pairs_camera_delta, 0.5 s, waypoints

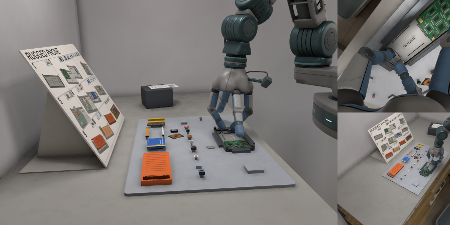R 166 34 890, -7 97 24, -100 -6 -5, 12, tips 0 -16 157, 124 0 138, 0 15 157, -124 0 138. Camera 286, -4 -97 -24

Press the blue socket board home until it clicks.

position x=+0 y=+8 z=+2 rotation rx=+0.1 ry=+0.3 rz=+0.8 grip=+3 thumb thumb_x=+0 thumb_y=-3 thumb_z=+2 index index_x=+1 index_y=+0 index_z=+0 middle middle_x=+0 middle_y=+0 middle_z=+0 ring ring_x=-1 ring_y=+0 ring_z=+0
